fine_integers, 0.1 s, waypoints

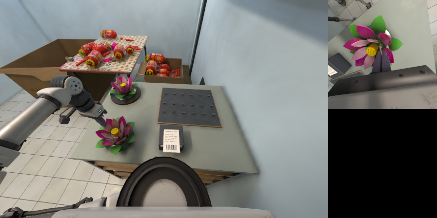R 530 291 121, -5 -14 -99, 33 93 -15, 2. Base. Head 0 50. Camera 247 0 572, 64 0 -77, 0 -100 0
53037,29127,12123,-5211,-30630,2275,203,0,0,0,4,8738

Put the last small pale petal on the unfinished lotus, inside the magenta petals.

53031,29131,11722,-5214,-30631,2280,8,6,-35,3,-34,8720
